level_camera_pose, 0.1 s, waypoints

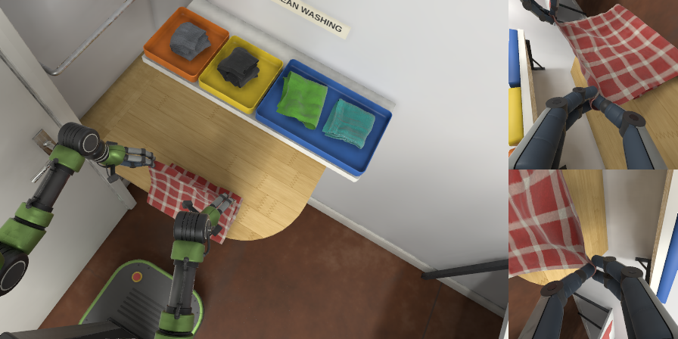R 36 1049 300, 49 55 67, 32 -83 45, 0, tips 0 -5 146, 12 6 148, -12 4 146. L -206 1057 423, 83 55 10, -55 83 -6, 0, tips 0 5 146, 12 -3 148, -12 -5 148. Base. Camera 1284, 11 93 36, 99 -11 0
R509762325549555567532417545000t500500500i500500500m500500500 L448764356583555510445583494000t500500500i500500500m500500500 B500500500

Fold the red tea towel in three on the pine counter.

R511768329550552569531415542000t500518491i500482491m500488494 L451770359581558510443582493000t500482490i500515492m500515492
